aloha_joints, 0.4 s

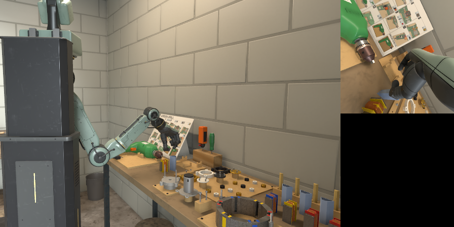R joints 69 18 114 7 -90 -32, 310 -531 96, -15 -25 -96, 77 -63 4, 23, tips 22 27 129, 22 85 131, 8 53 90, -14 49 80. Torso joints 644. Base. Camera -1029 -437 431, 99 -6 -9, -6 -100 1
[1.204, 0.311, 1.991, 0.114, -1.571, -0.565, 0.20, 0.022, 0.027, 0.129, 0.022, 0.085, 0.131, 0.008, 0.053, 0.090, -0.014, 0.049, 0.080, 0.644, 0.000, 0.000, 0.000]

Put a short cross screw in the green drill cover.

[1.416, 0.328, 1.904, 0.296, -1.489, -0.901, 0.11, 0.022, 0.035, 0.129, 0.023, 0.079, 0.131, 0.008, 0.053, 0.090, -0.014, 0.049, 0.080, 0.644, 0.000, 0.000, 0.000]
